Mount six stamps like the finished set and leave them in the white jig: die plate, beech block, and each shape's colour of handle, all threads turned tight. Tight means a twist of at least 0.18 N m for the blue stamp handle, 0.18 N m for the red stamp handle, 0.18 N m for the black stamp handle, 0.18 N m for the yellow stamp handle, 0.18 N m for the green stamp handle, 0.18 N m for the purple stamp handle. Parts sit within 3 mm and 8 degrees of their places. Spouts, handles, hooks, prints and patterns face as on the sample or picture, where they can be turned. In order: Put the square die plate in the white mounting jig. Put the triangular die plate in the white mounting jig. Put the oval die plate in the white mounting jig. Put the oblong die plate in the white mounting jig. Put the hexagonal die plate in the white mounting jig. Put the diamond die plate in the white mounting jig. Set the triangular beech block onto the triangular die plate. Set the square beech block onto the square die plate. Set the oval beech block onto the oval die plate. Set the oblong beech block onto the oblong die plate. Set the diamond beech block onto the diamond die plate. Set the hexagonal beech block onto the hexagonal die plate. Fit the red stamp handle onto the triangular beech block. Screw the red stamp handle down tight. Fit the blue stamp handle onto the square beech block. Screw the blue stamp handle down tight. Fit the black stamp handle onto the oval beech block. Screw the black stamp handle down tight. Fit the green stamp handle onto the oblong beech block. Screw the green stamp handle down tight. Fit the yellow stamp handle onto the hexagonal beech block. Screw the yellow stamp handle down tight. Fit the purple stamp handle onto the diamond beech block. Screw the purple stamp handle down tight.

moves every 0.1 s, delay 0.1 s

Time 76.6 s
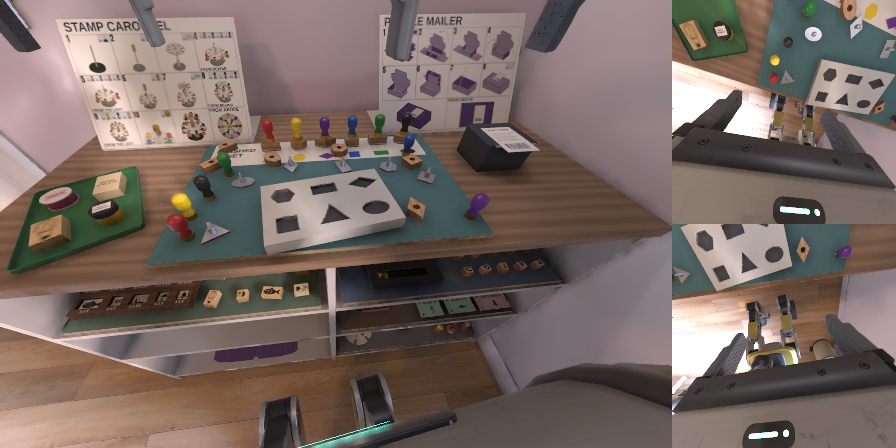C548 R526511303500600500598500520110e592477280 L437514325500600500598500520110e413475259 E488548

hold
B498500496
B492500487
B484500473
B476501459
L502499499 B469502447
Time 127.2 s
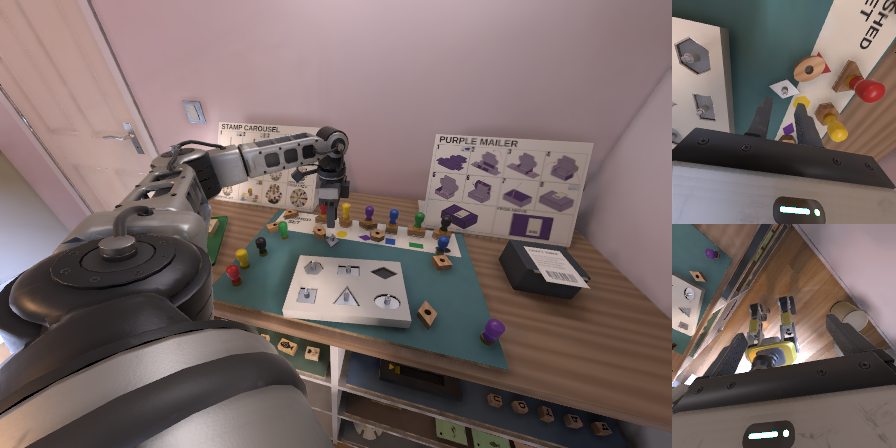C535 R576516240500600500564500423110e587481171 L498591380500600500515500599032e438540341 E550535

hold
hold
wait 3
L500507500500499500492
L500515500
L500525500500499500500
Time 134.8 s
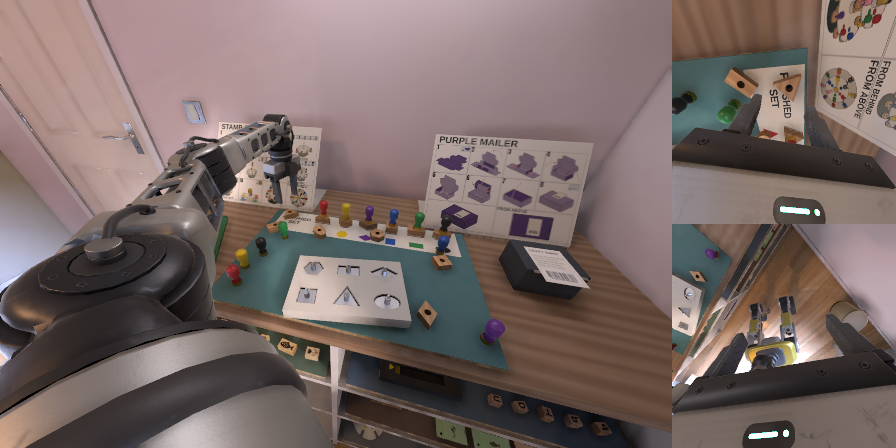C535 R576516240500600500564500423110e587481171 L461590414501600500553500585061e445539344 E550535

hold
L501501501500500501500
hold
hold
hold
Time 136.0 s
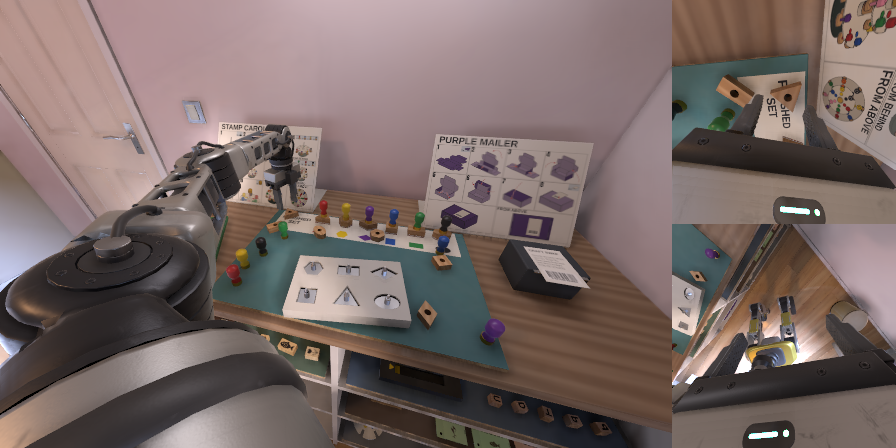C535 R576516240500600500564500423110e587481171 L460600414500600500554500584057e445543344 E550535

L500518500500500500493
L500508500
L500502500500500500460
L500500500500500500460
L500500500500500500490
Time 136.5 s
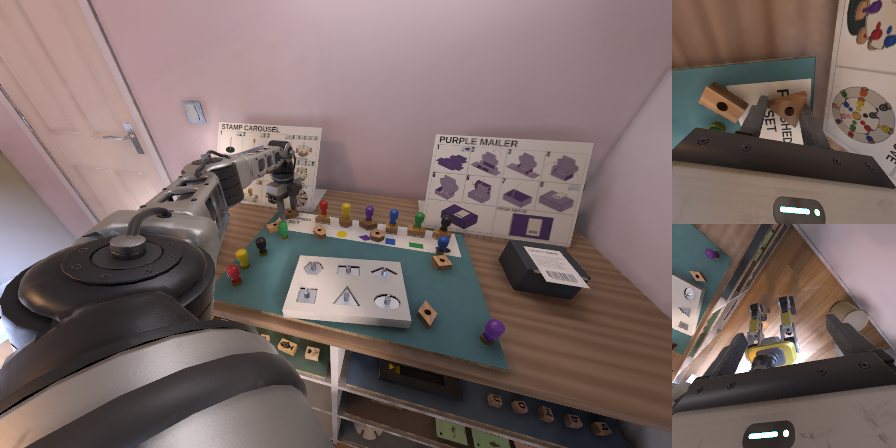C535 R576516240500600500564500423110e587481171 L460606414500600500554500584044e446544344 E550535

L500500500500500500490
L500498500500500500490
L500491500
L500482499
L504470492500502500500
L508463483500504500500
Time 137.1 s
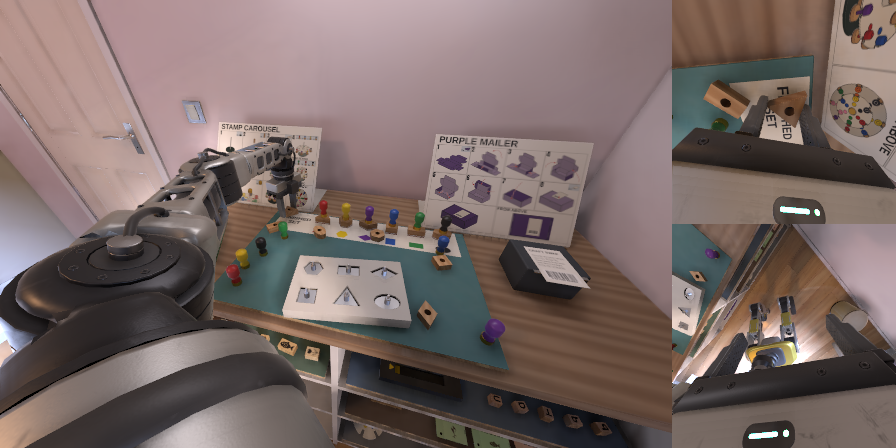C535 R576516240500600500564500423110e587481171 L460601414500600500554500584044e443542343 E550535

L514470471500506500500
L519483461500508499500
L523492453499509500500
L527496446499510500500
L530499441499511500500
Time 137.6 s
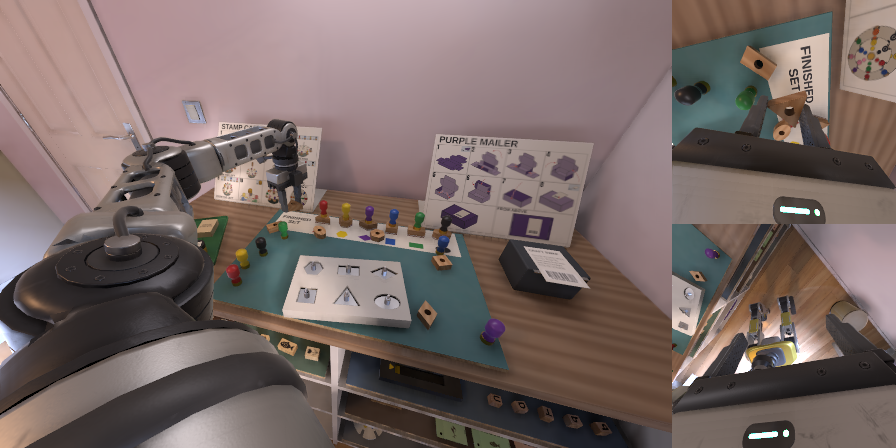C535 R576516240500600500564500423110e587481171 L470590395499600501565500576044e426537335 E550535

L531500439499512499500
L531501439499512499500
L531501440499512499500
L531501440499512500500
L531501439499512500500
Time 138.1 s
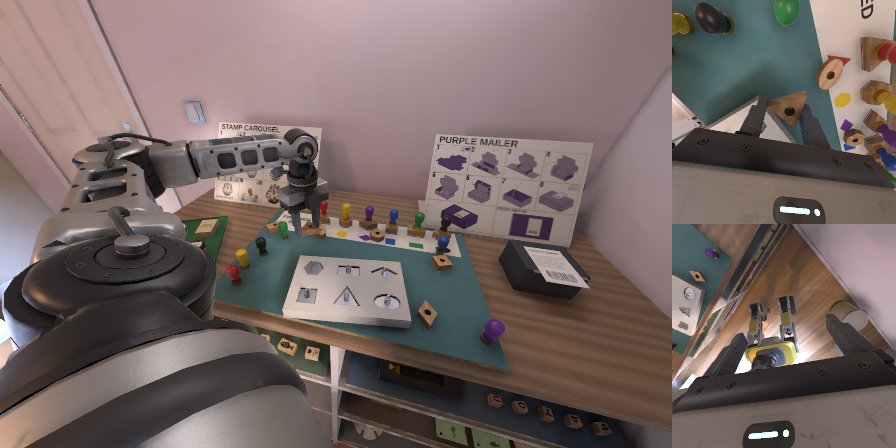C535 R576516240500600500564500423110e587481171 L485590363500600501579499561044e421534331 E550535

L531501439499512500500
L531501440498512500500
L529502443499510500500
L526504450499508499500e525509516
L519506463499505499500e523505513
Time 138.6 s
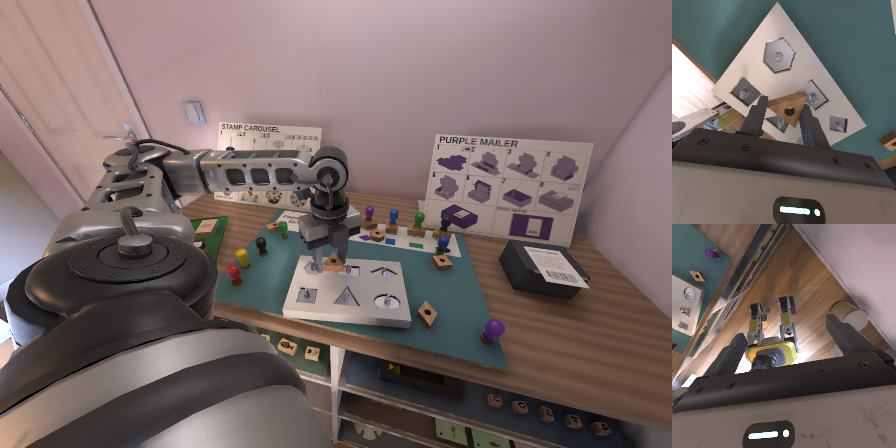C535 R576516240500600500564500423110e587481171 L500590332499600501590500544044e430538338 E550535

L511507480e514504507
L504507492
L501504498
hold
hold
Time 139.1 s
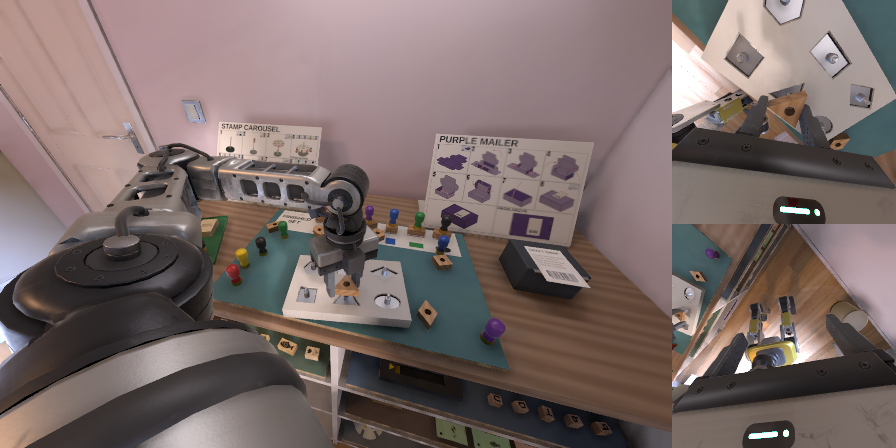C535 R576515240500600500564500423110e587481171 L505593324500600500591500541044e434539340 E550535

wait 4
L500502500
L500505499
L500508499
L501509500
L501510500
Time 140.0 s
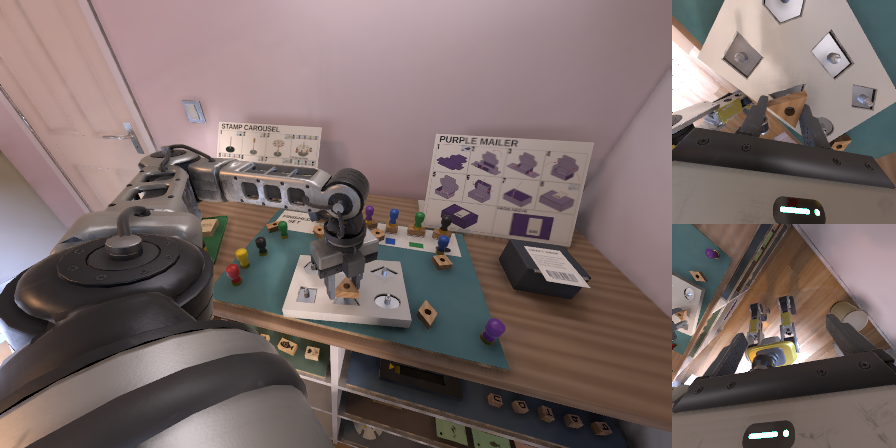C535 R576515240500600500564500423110e587481171 L505595324500600500591500541044e434540340 E550535

L500510500
L500509500
L500508500
L500507500
L500506500
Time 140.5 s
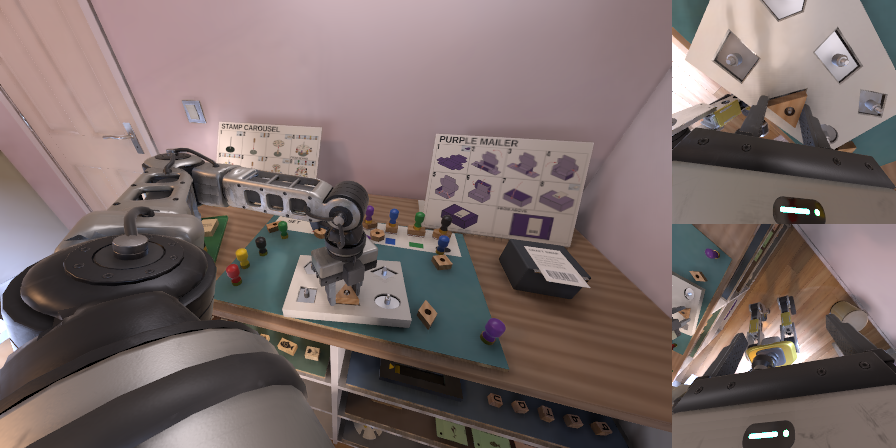C535 R576515240500600500564500423110e587481171 L505600324500600500591500541044e434541340 E550535

L500502500
L500500500
hold
hold
hold
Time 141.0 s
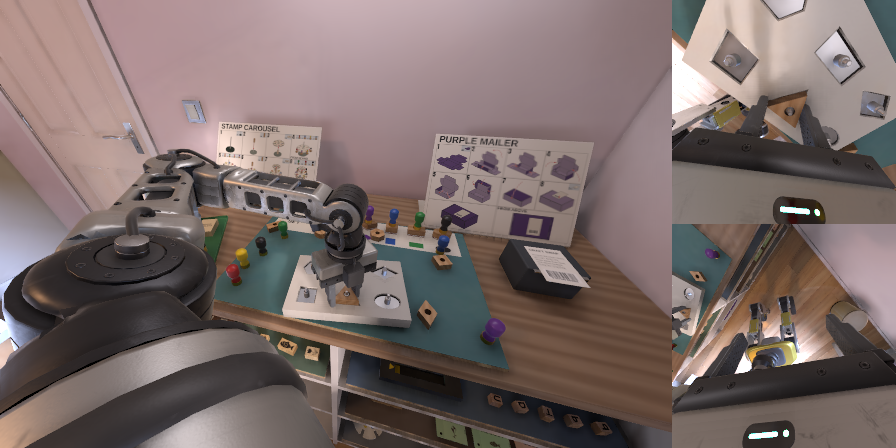C535 R576515240500600500564500423110e587481171 L505600324500600500591500541044e434541340 E550535

L500500500500500500511
hold
hold
hold
L500495500
L500487500
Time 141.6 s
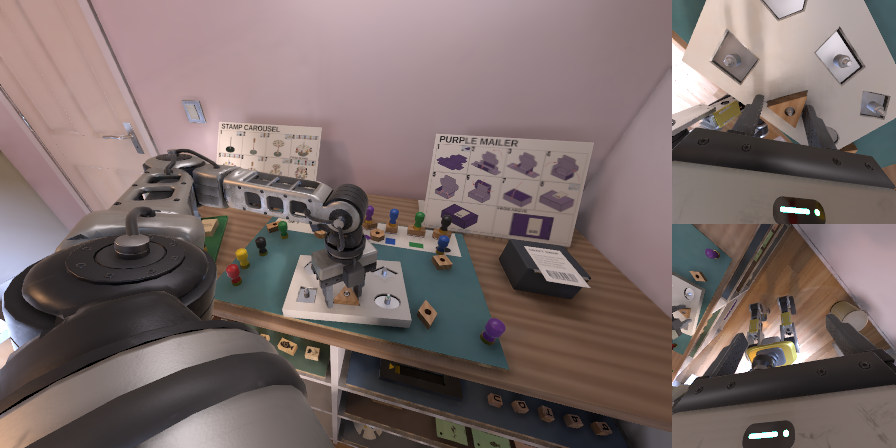C535 R576515240500600500564500423110e587481171 L505600324500600500591500541055e434541340 E550535

L506479503500501500497
L517473509500503500500
L533476516500504500500
L548485523500505500500
L557494527500507501500
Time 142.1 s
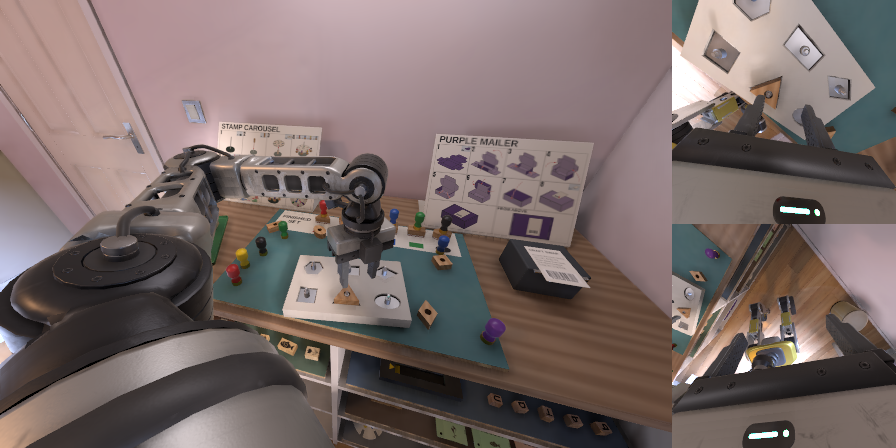C535 R576515240500600500564500423110e587481171 L518589331500600500593500536052e447542344 E550535

L559498529500507500500e557505509
L559500529501507500500e555500505
L559501529501507500500e557501500
L560501530501507499500e557500496
L559501530500507499500
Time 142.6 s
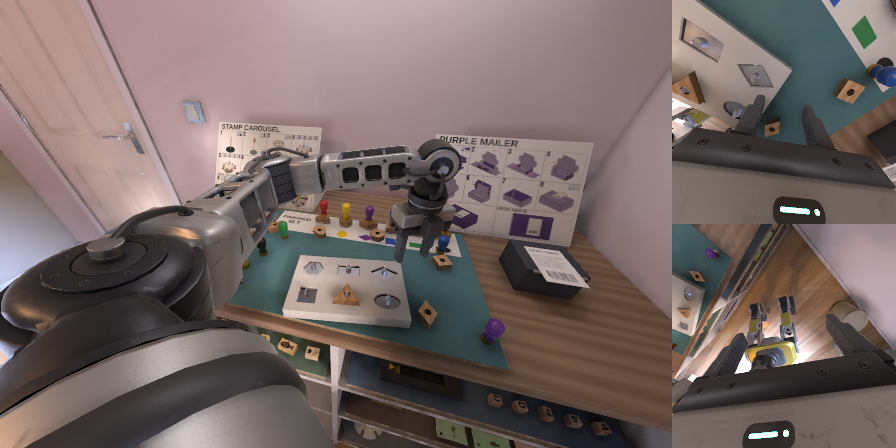C535 R576516240500600500564500423110e587481171 L549588345500600499597501524052e478544346 E550535

L553502527501506499500
L544504522501504499500
L531506516501503499500
L517507510
L507505506
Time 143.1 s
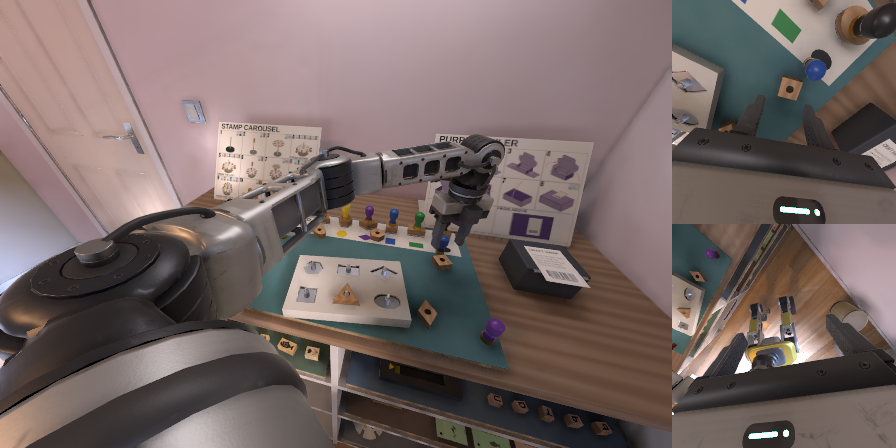C535 R576515240500600500564500423110e587481171 L569590355500600499599500516052e499542340 E550535

hold
L500501501501500500500
L500501500
hold
hold
hold
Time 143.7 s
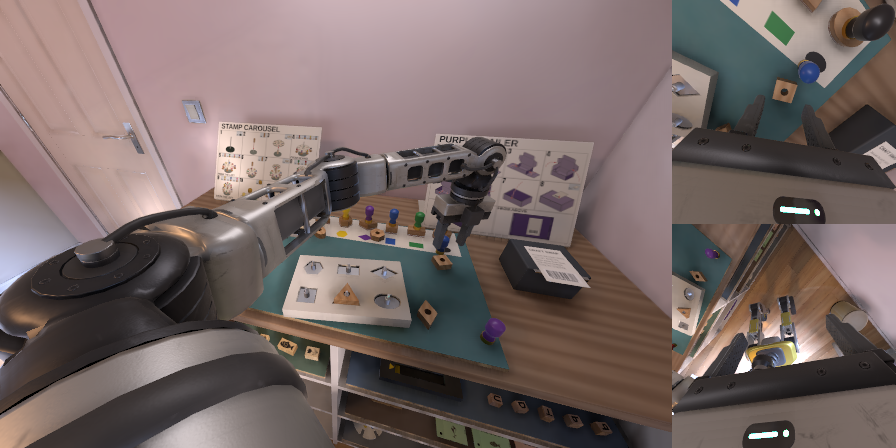C535 R576515240500600500564500423110e587481171 L570591356500600500599500516052e500542339 E550535

hold
L500507500500500500496
L501516500500501500500
L501528500500503500500
L501534500500504500500
L500529500
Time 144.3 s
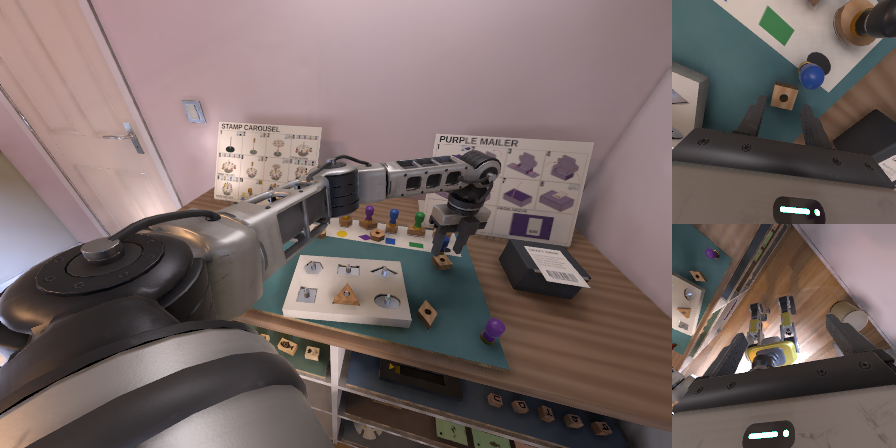C535 R576515240500600500564500423110e587481171 L570601356500600500599500513048e500546338 E550535

L500518500500500500493
L500508500
L500502500500500500460
hold
hold
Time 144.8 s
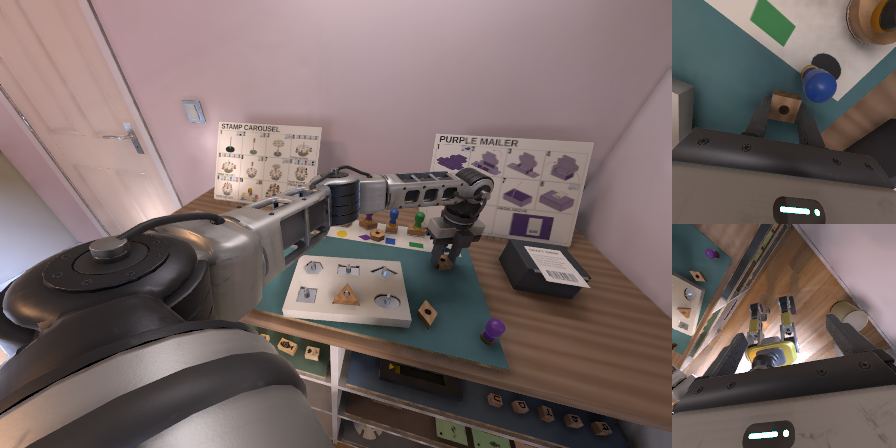C535 R576515240500600500564500423110e587481171 L570606356500600500599500513035e500549338 E550535

hold
L500498500
L500491500
L498481500
L491469497500501500500
L480462493500502500500
L462469487500503500500
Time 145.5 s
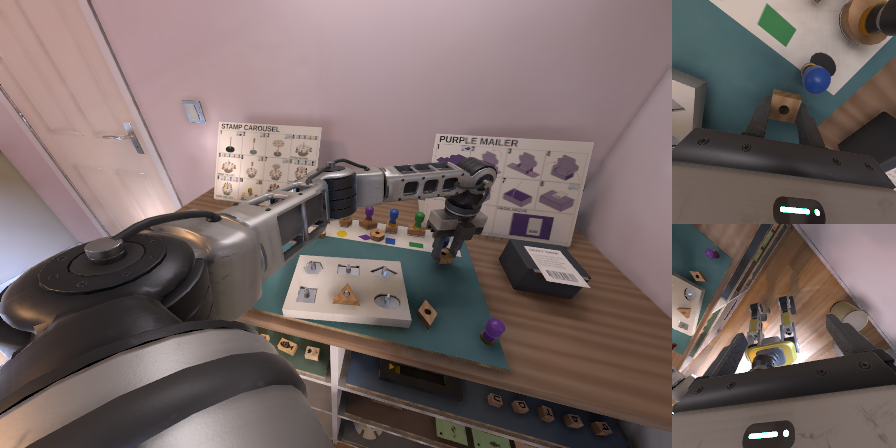C535 R576515240500600500564500423110e587481171 L567596355500600500599500512035e495544341 E550535

L447483482500504500500
L438494479499505500500
L435498478499505501500
L434500478499505501500
L434501477499505501500
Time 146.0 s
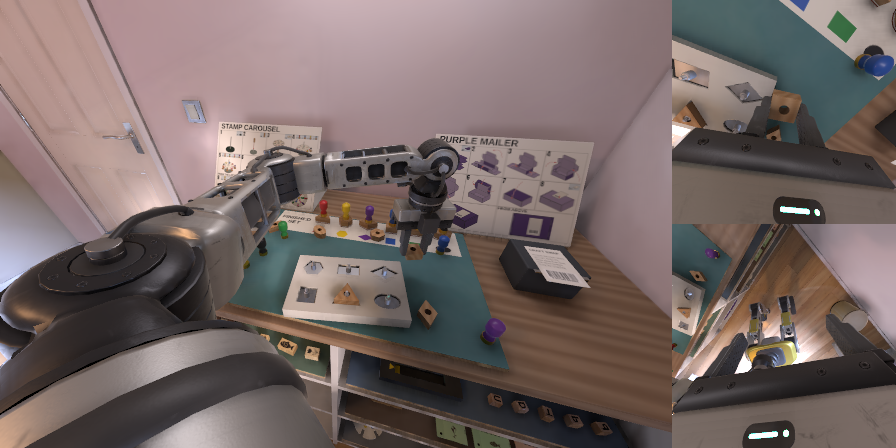C535 R576515240500600500564500423110e587481171 L538589345501600501600499504035e463543347 E550535

L434501477499505501500
L434501477499506501500
L434501477499506501500
L435501478499505501500
L441503480499504501500
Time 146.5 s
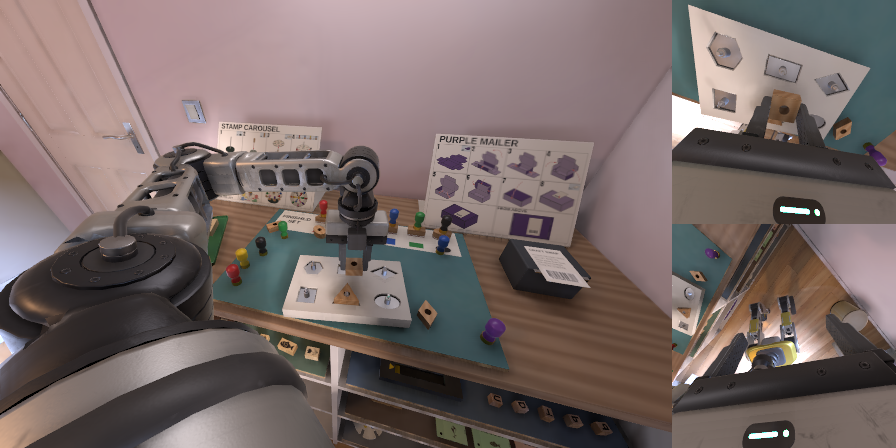C535 R576515240500600500564500423110e587481171 L503589333500600501600500494035e428537336 E550535

L451505483499503500500
L468507488
L484508494
L495506499
hold
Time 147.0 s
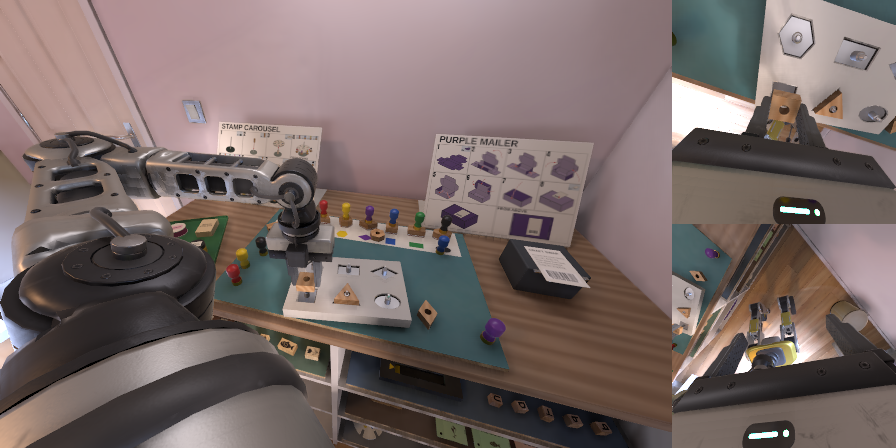C535 R576515240500600500564500423110e587481171 L485592327500600500600500490035e413531325 E550535

hold
L500500500
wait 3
L500502500
L500505499
L500508499
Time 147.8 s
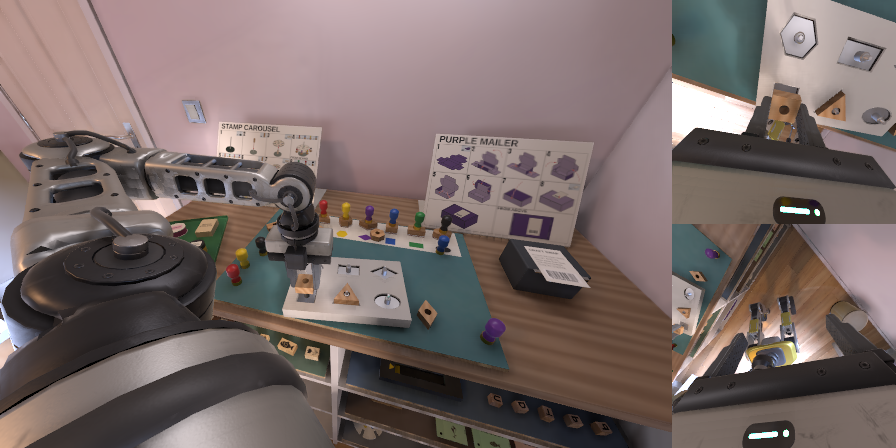C535 R576515240500600500564500423110e587481171 L485594327500600500600500490035e413531325 E550535

L500510499
L500510500
L500510501501501500500
L500509500
L500508500500500500500
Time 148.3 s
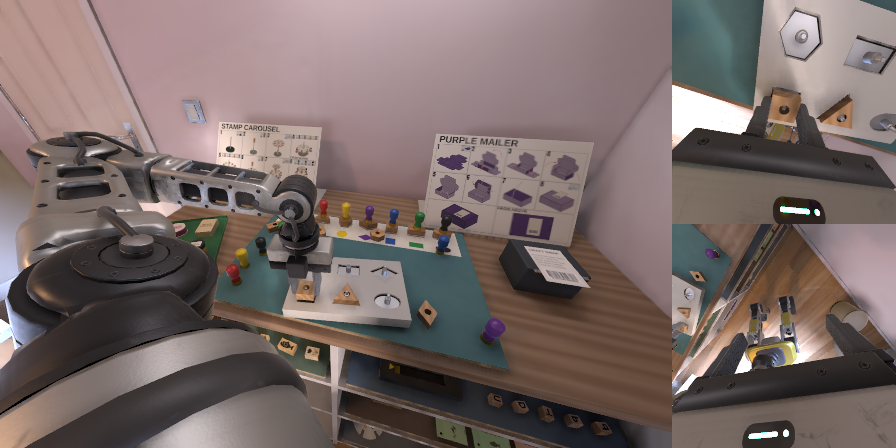C535 R576515240500600500564500423110e587481171 L485599327500600500599500489035e414531325 E550535

L500507500
L500506500
L500502500
L500500500
hold
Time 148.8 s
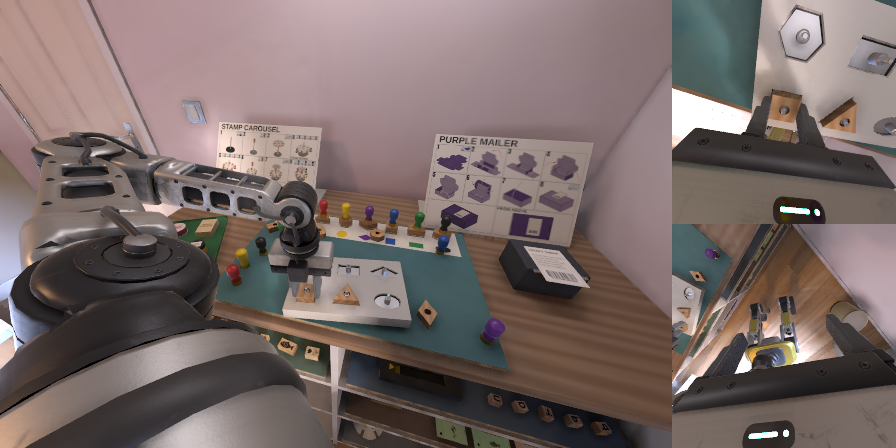C535 R576515240500600500564500423110e587481171 L485600327500600500599500490035e414531326 E550535

hold
hold
L500500499500500500511
hold
hold
hold
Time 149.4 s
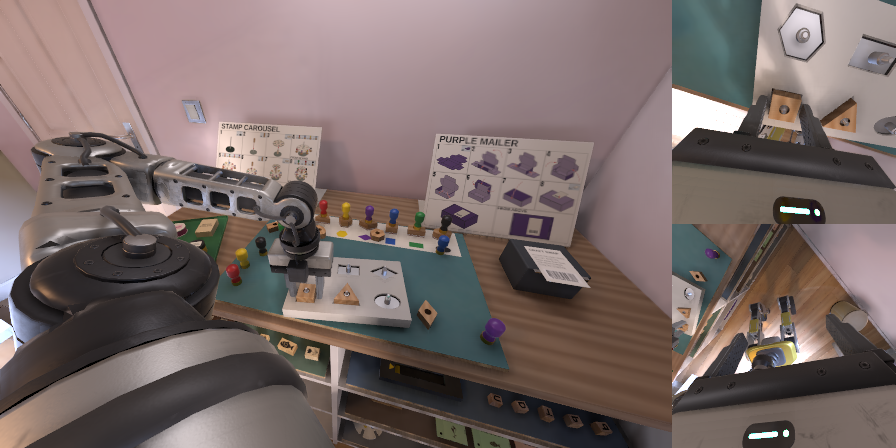C535 R576515240500600500564500423110e587481171 L485600327500600500599500490046e414531326 E550535

L500495500
L500487501
L500479509500497500504
L501473523500491500500
L502476541500485500500
L503485557500481500500
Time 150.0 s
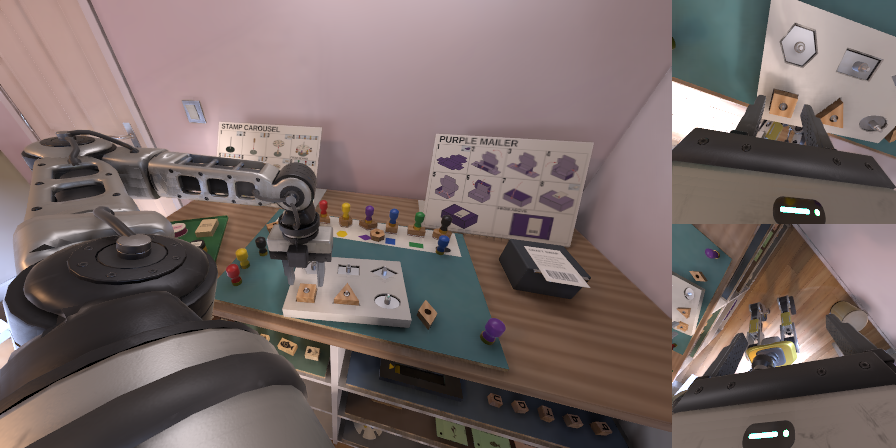C535 R576515240500600500564500423110e587481171 L485591334500600500600500499050e414531326 E550535

L504494566500479500500
L504499568500478500500
L503501568500477500500
L503501569501477500500
L503502564501480501500e530510521
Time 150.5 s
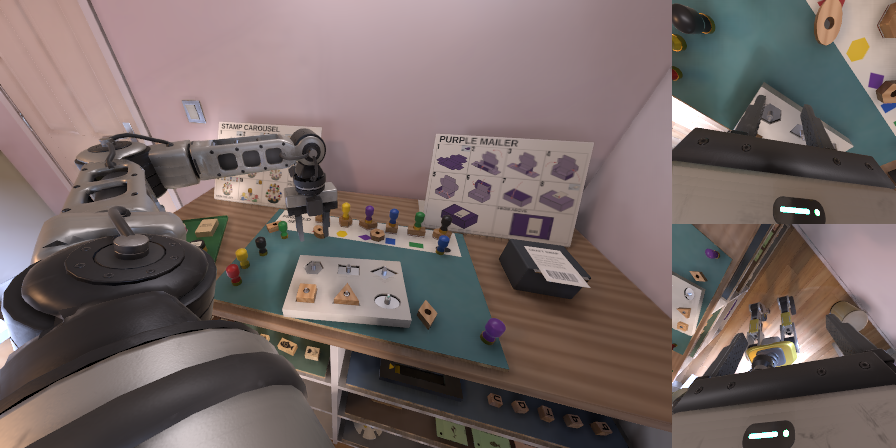C535 R576515240500600500564500423110e587481171 L487588368501600499593500538050e426536335 E550535

L503505553501485501500e529507517
L502506538501490500500e521504511
L501506521
L500505510
hold
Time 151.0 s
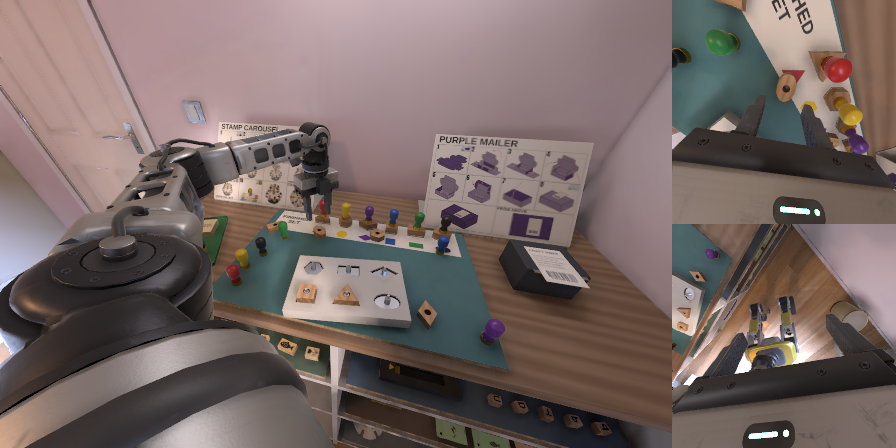C535 R576516240500600500564500423110e587481171 L489591389501600499583500555050e436539340 E550535

L500501501501500501500
hold
hold
hold
hold
hold
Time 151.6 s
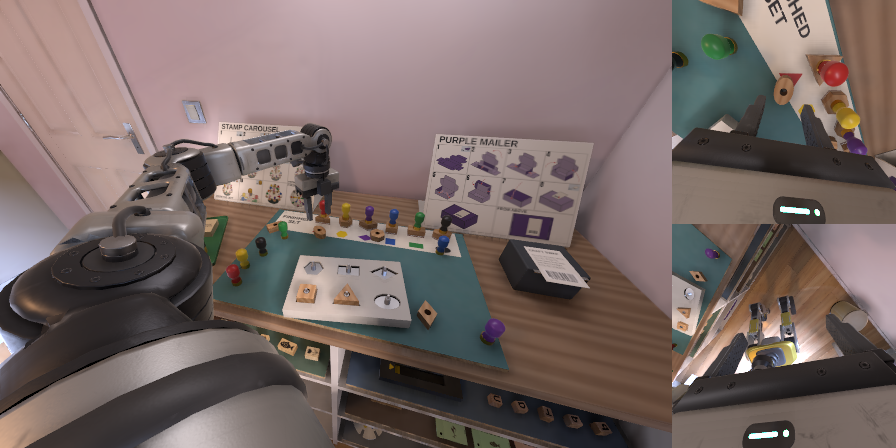C535 R576516240500600500564500423110e587481171 L489591389500600500583500555050e436539340 E550535

L500508500500500500496
L500517499500501500500
L500528499500502500500
L500533500500503499500
L500529500
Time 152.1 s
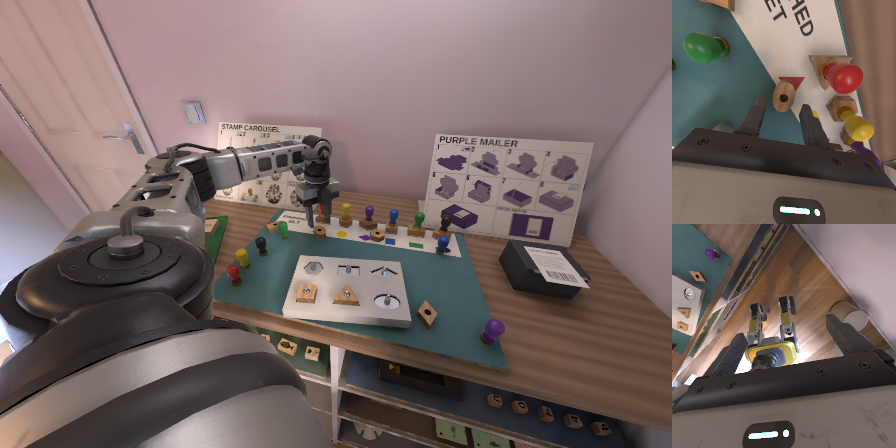C535 R576516240500600500564500423110e587481171 L488602389500600500585500553046e436541340 E550535

L500518500500500500493
L500508500
L500502500500500500461
hold
hold
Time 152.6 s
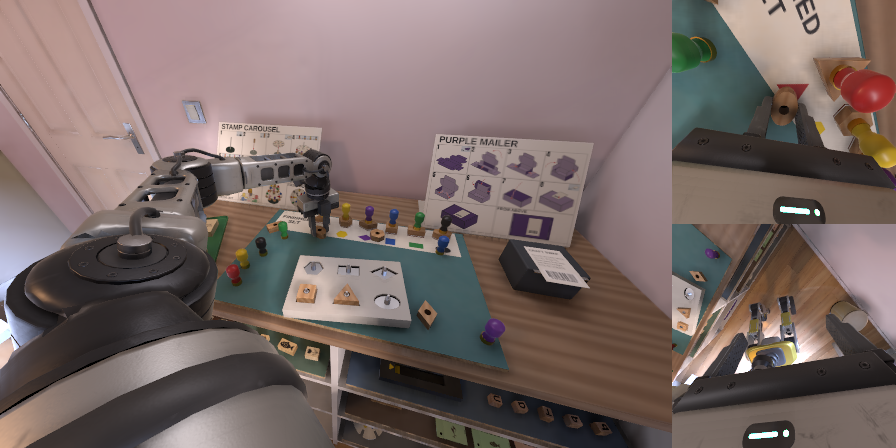C535 R576516240500600500564500423110e587481171 L489606389500600500585500553033e436542340 E550535

hold
L500499500
L500491500
L501480499500499500500
L505468491500495500500
L512462480500490500500
L522470463500484500500
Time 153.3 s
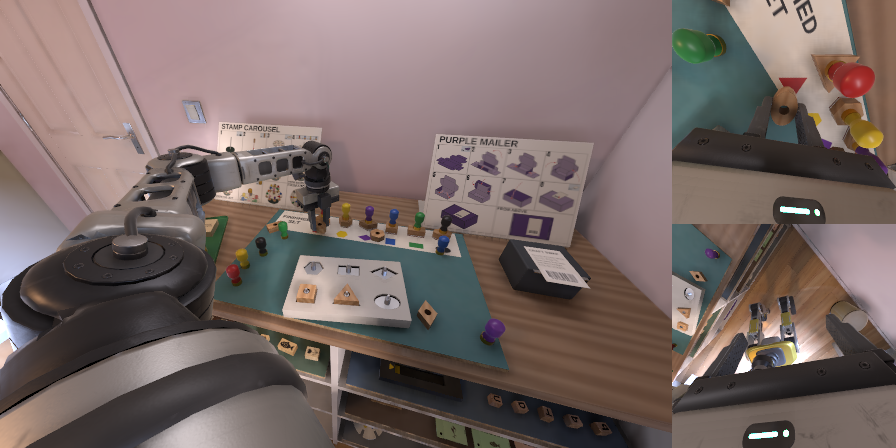C535 R576516240500600500564500423110e587481171 L490597386500600500582500557033e434540340 E550535

L531483449500479500500
L535493441500476500500
L536498440499475500500
L536501439499475500500
L536501439499475500500e525504510
